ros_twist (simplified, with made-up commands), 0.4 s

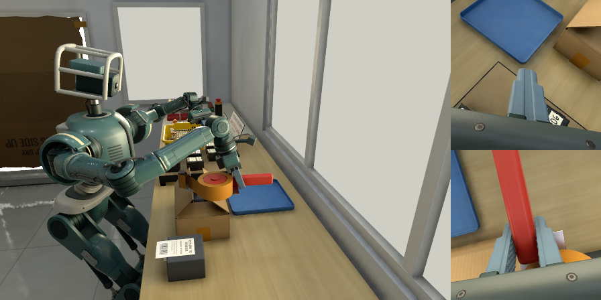R 624 -136 225, 33 11 -94, 33 -94 0, 22. L 385 319 239, 59 -48 -65, -64 -77 -1, 0. Base. Camera 785 -1018 690, -22 91 -36, 97 23 -1

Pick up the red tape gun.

right_twist: {linear: {x: 0.000, y: 0.000, z: 0.000}, angular: {x: 0.00, y: 0.00, z: 0.00}}
right_gripper: {position: 0.000}
left_twist: {linear: {x: 0.000, y: 0.000, z: 0.000}, angular: {x: 0.00, y: 0.00, z: 0.00}}
left_gripper: {position: 0.000}
cmd_vel: {linear: {x: -0.056, y: 0.154}, angular: {z: -0.168}}
